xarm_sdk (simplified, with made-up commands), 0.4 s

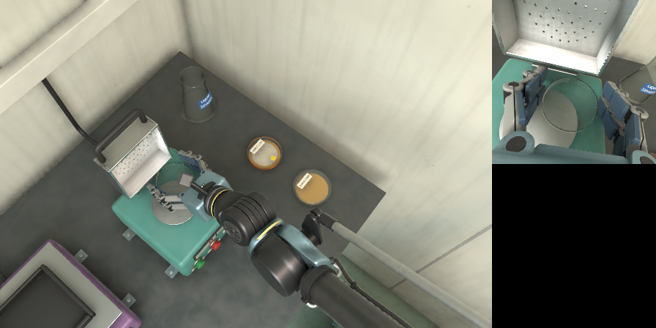R 864 -55 965, 87 0 -50, 0 -100 1, 86. Camera 479 141 1884, 27 -32 -91, -77 -64 -1
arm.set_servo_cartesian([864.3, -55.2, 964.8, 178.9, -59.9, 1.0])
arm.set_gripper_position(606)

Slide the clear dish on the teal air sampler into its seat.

arm.set_servo_cartesian([860.8, -52.4, 970.3, 178.9, -60.0, 1.1])
arm.set_gripper_position(580)
